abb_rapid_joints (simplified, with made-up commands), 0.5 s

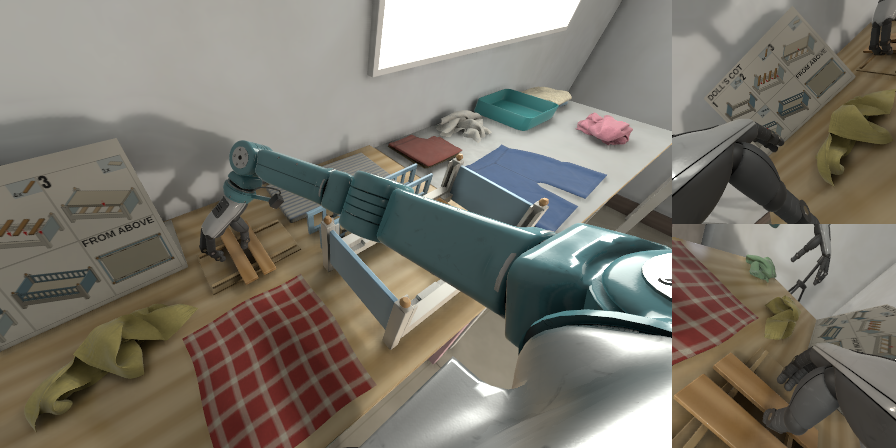R joints 76 9 -55 39 87 -76 -72, 615 -75 817, -1 0 -100, 0 100 0, 39, tips 15 20 124, 21 74 126, 4 74 125. L joints 32 56 -14 130 46 -90 40, 472 311 920, 0 0 -100, -100 0 0, 96, tips 15 12 123, 21 -106 124, 4 -106 125. Torso joints 247. Base. Head -35 46. Camera 159 -47 1302, 57 -40 -72, -58 -81 0
T_ROB_R: MoveAbsJ [76.0,9.5,-55.2,39.4,86.9,-75.7,-71.7], v10, fine, tool0;
T_ROB_R: g_MoveTo 38.7;
T_ROB_R: Set_thumb [14.8,20.1,124.4];
T_ROB_R: Set_index [20.9,74.2,125.7];
T_ROB_R: Set_middle [4.1,73.6,125.0];
T_ROB_L: MoveAbsJ [31.9,56.4,-13.7,130.2,45.8,-90.1,39.6], v10, fine, tool0;
T_ROB_L: g_MoveTo 96.0;
T_ROB_L: Set_thumb [15.1,11.9,123.1];
T_ROB_L: Set_index [21.2,-105.6,124.3];
T_ROB_L: Set_middle [4.1,-106.2,125.3];
Set_torso [246.5];
Set_base [0.0,0.0,0.0];
Set_head [-35.5,45.8];

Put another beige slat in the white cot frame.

T_ROB_R: MoveAbsJ [75.4,8.7,-55.0,36.9,86.8,-75.0,-73.9], v30, fine, tool0;
T_ROB_R: g_MoveTo 38.9;
T_ROB_R: Set_thumb [14.9,19.6,124.4];
T_ROB_R: Set_index [20.8,74.2,125.7];
